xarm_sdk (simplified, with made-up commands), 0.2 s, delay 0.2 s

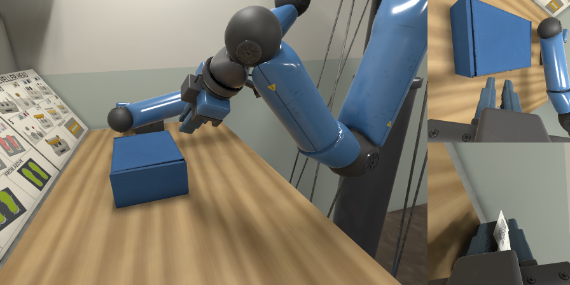R 659 -385 91, 0 -99 -16, -14 -16 98, 30. L 504 130 181, 33 -66 -67, -16 -74 65, 13. Base. Camera 576 614 322, -23 -91 -35, -96 26 -3
right.set_servo_cartesian([659.5, -385.3, 90.8, 99.6, -7.7, -1.4])
right.set_gripper_position(268)
left.set_servo_cartesian([504.0, 129.8, 180.9, 136.1, -20.8, 6.5])
left.set_gripper_position(117)
base.move(0.0, 0.0, 0.0)

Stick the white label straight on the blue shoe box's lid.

right.set_servo_cartesian([659.4, -385.1, 90.6, 99.6, -7.7, -1.3])
right.set_gripper_position(0)
left.set_servo_cartesian([504.0, 129.8, 180.8, 136.1, -20.8, 6.5])
base.move(-0.1, 0.0, 0.0)
